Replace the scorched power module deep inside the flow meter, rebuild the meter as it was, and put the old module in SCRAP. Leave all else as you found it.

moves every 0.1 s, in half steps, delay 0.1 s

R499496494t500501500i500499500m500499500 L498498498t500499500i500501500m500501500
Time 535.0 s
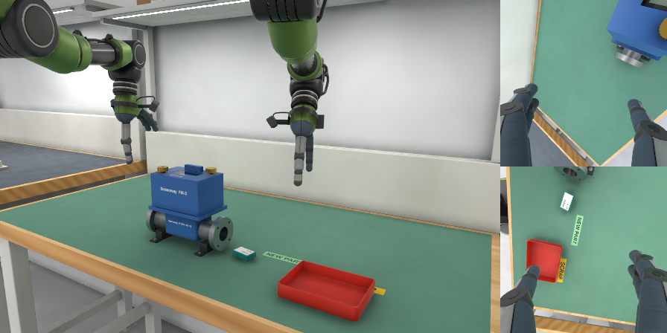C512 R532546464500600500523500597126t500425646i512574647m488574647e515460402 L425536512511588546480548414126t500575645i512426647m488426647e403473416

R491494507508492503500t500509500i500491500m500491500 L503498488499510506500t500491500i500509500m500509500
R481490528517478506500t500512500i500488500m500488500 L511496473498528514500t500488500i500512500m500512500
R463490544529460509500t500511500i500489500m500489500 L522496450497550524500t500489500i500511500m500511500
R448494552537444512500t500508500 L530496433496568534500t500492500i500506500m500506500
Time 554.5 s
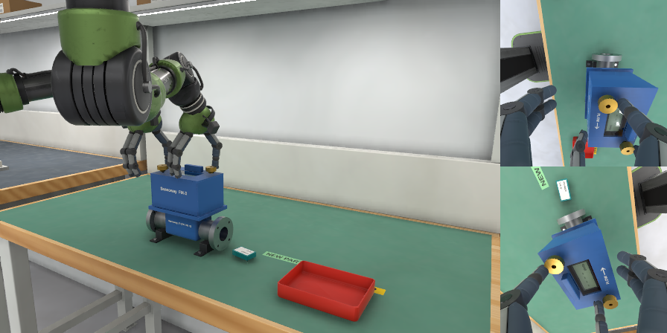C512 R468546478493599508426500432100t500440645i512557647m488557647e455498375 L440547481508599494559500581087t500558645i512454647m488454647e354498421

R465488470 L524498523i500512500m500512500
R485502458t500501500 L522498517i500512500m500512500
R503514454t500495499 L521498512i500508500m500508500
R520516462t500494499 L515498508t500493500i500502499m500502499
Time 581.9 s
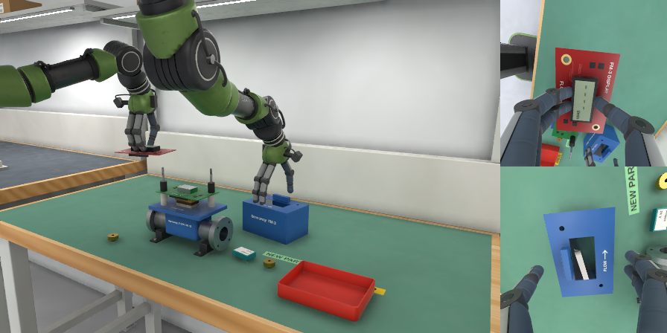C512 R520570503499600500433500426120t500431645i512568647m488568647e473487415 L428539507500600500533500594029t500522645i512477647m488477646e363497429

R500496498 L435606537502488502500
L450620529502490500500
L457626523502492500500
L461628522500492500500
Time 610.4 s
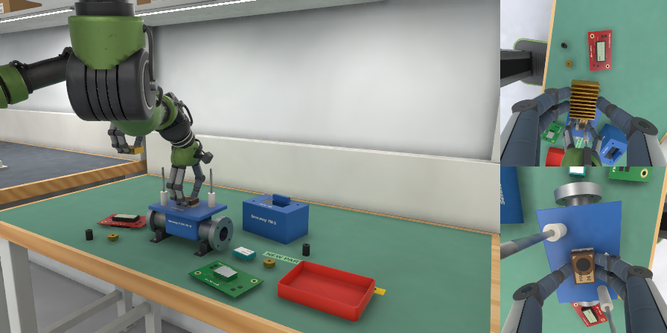C512 R462568485500600500447500415027t500478645i512522646m488522647e454497385 L423537498500600500538500593033t500525644i512475646m488475646e356498422

R500436498
R500430496
R498426496
R498424498 Lt500487497i500512497m500512497
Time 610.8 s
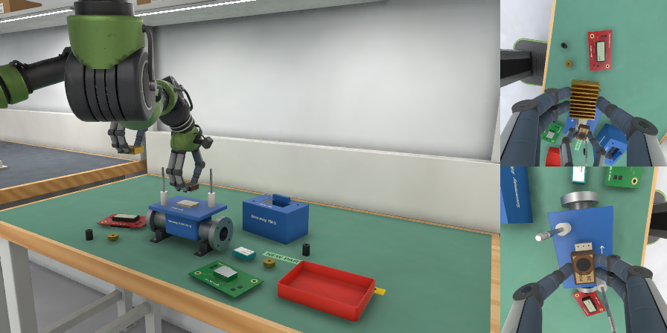C512 R462557485500600501447501415027t500478645i512522646m488522647e454497384 L423537498500600500538500593033t500525644i512475646m488475646e356498422

R498426498
R500426498
R511428489498506500500
R525432479498514500500
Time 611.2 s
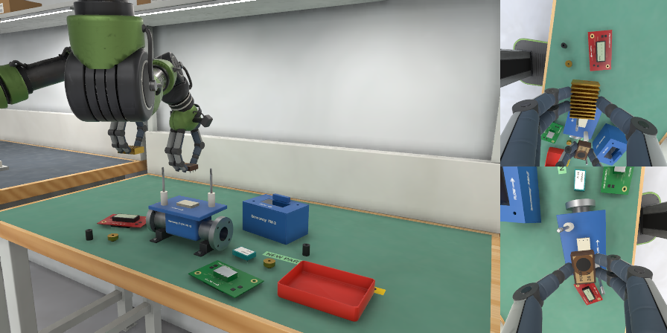C512 R462544485500600501447501415027t500478645i512522646m488522647e454497384 L423537498500600500538500593033t500525645i512476646m488476646e356498422

R547452459500526500500
R565474443500538500500
R576492432500544500500
R580500431500548500500
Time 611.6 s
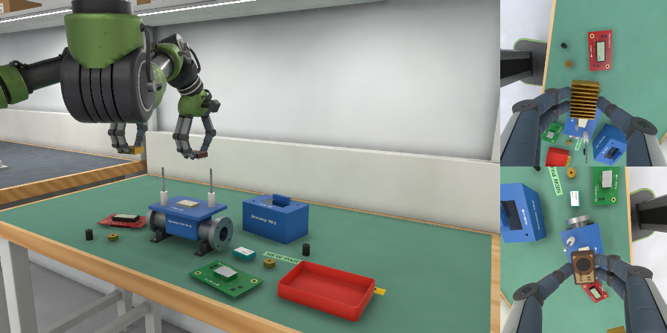C512 R472537477500600500431500428027t500478645i512522646m488522647e455498379 L423537498500600500538500593033t500526645i512476646m488476646e356498422

R582508431500546500500
R582516431498548500500
R580524431498546498500
R580532431498548498500
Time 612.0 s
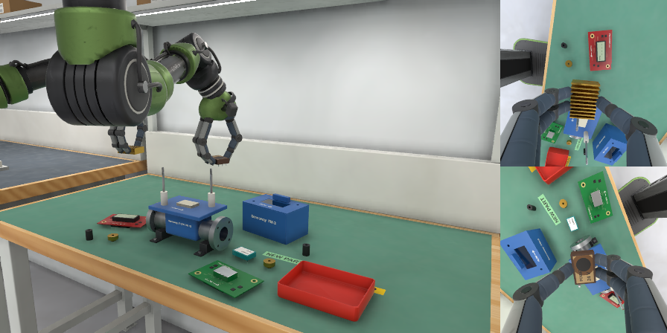C512 R487539465499600500413500451027t500478645i512522646m488522647e454498373 L423537498500600500538500593033t500526645i512476646m488476646e356498422

R581542429500546498500
R581552429500548498500
R581558429500546498500
R580562431500546498500
